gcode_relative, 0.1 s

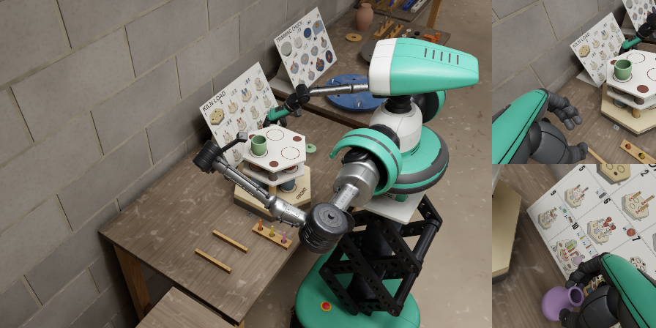R 546 -149 76, 0 1 -100, 86 50 0, 28, tips 15 23 124, 24 66 126, 6 68 125, -10 41 66, -21 39 60. L 378 419 385, -18 -29 -94, -87 50 2, 25, tips 15 -27 125, 24 -67 125, 7 -67 125, -10 -40 66, -21 -40 59. Base. Camera -229 1168 1322, 42 -60 -68, -82 -57 -1

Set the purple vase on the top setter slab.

T1 G91 G1 X0.0 Y0.0 Z0.0 A0.0 B0.0 C0.0 S20.2
T1 M100 (thumb) 0.0 1.1 0.0
T1 M100 (index) 0.0 -2.3 0.0
T1 M100 (middle) 0.0 -1.5 0.0
